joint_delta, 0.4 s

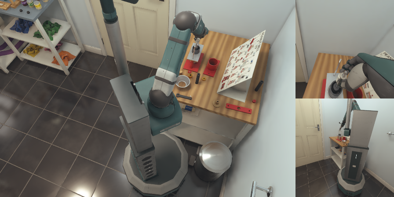R joints -39 37 104 -1 33, 524 414 1006, -11 33 -94, 97 23 -3, 20, tips 15 28 124, 24 62 125, 6 65 125. Torso joints 718. Base. Camera -174 -508 2125, 16 49 -86, 92 -40 -6

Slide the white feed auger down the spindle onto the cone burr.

R499556498446501486t502520494i498489496m500491497 B500500500
